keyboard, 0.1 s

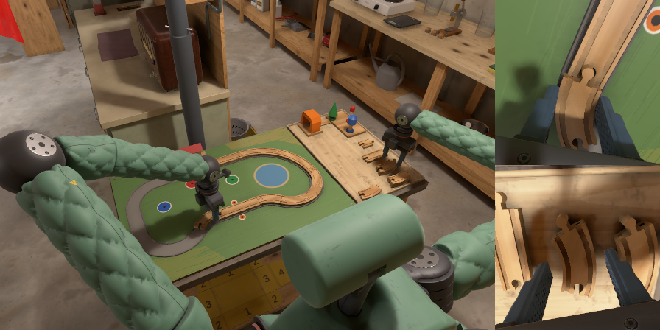R 556 906 998, 0 100 0, 59 0 -81, 56. L -141 920 748, -1 100 0, 58 1 -81, 40. Base. Camera 965, -1 68 73, 100 2 0

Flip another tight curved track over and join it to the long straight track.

L> f2 x15
